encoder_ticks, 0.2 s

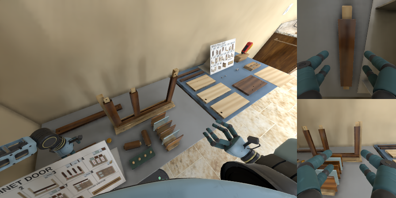R joints -44 119 -56 130 -102 -94 -107, 271 -340 1020, 89 44 -9, 44 -90 -7, 60, tips 19 -38 131, 19 38 131, -19 38 131, -19 -38 131. L joints 40 86 -78 115 68 -58 55, 327 382 835, 0 0 -100, -94 -34 0, 75, tips 19 45 131, 19 -46 131, -19 -46 131, -19 46 131. Torso joints 770. Base. Camera 128 -12 1466, 63 -10 -77, -16 -99 0
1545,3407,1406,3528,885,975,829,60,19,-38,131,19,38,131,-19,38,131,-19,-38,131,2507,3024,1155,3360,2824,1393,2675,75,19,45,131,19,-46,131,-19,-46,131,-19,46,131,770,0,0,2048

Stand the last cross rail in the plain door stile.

1545,3407,1407,3528,885,975,830,60,19,-39,131,19,38,131,-19,39,131,-19,-39,131,2493,3001,1146,3332,2808,1413,2679,67,19,39,131,19,-41,131,-19,-41,131,-19,41,131,770,0,0,2048
